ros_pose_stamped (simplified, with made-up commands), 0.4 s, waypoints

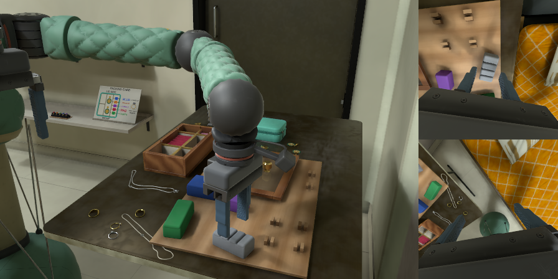R 772 -68 246, 0 0 -100, 0 -100 0, 110. L 962 219 64, 0 0 -100, 15 -99 0, 50. Camera 1320 -184 441, -66 64 -38, 70 72 -1
right_pose: {position: {x: 0.7725, y: -0.0679, z: 0.2464}, orientation: {x: -1.000, y: 0.000, z: -0.002, w: 0.000}}
right_gripper: {position: 0.1100}
left_pose: {position: {x: 0.9619, y: 0.2189, z: 0.0638}, orientation: {x: -0.997, y: -0.077, z: -0.001, w: 0.002}}
left_gripper: {position: 0.0503}

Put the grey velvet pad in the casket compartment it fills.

right_pose: {position: {x: 0.7724, y: -0.0679, z: 0.2465}, orientation: {x: -1.000, y: -0.001, z: -0.002, w: 0.000}}
left_pose: {position: {x: 0.9619, y: 0.2189, z: 0.0423}, orientation: {x: -0.997, y: -0.077, z: -0.001, w: 0.002}}
